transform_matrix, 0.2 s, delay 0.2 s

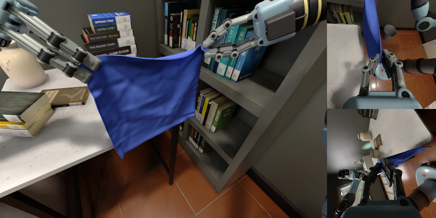R 500 12 987, 4 87 -49, 3 -49 -87, 3. L 337 196 990, 18 -70 -69, -82 -49 29, 2. Head 15 42. Camera 155 22 1100, 72 19 -67, 26 -97 0
right matrix: 0.999 0.027 0.037 0.500 -0.019 -0.488 0.873 0.012 0.042 -0.872 -0.487 0.987; gripper: 0.003
left matrix: 0.546 -0.819 0.176 0.337 -0.515 -0.494 -0.701 0.196 0.661 0.292 -0.691 0.990; gripper: 0.002
head: 0.262 0.732

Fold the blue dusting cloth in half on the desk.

right matrix: 0.999 -0.020 0.037 0.497 -0.042 -0.505 0.862 0.010 0.001 -0.863 -0.505 0.935; gripper: 0.000
left matrix: 0.584 -0.789 0.191 0.333 -0.475 -0.523 -0.708 0.193 0.658 0.323 -0.680 0.937; gripper: 0.000
